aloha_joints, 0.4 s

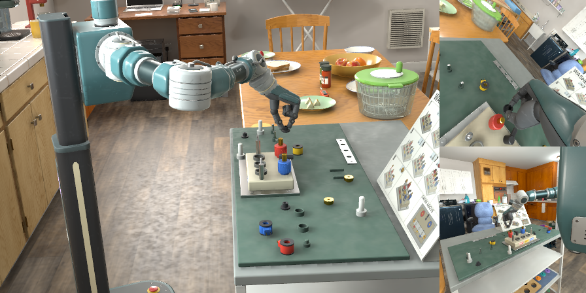R joints 87 78 -94 124 54 -60 56, 496 -267 948, 3 0 -100, 100 -1 3, 2, tips 15 35 124, 16 60 125, 6 45 63, -10 42 56, -22 41 51. Torso joints 676. Base. Camera -216 -1800 1548, 29 88 -36, 94 -33 -5
[1.522, 1.365, -1.637, 2.168, 0.948, -1.052, 0.984, 0.02, 0.015, 0.035, 0.124, 0.016, 0.060, 0.125, 0.006, 0.045, 0.063, -0.010, 0.042, 0.056, -0.022, 0.041, 0.051, 0.676, 0.000, 0.000, 0.000]

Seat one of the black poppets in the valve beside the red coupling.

[1.443, 1.569, -1.659, 2.374, 0.924, -0.916, 0.851, 0.00, 0.016, 0.045, 0.121, 0.017, 0.050, 0.122, 0.006, 0.045, 0.064, -0.010, 0.043, 0.056, -0.021, 0.041, 0.051, 0.676, 0.000, 0.000, 0.000]
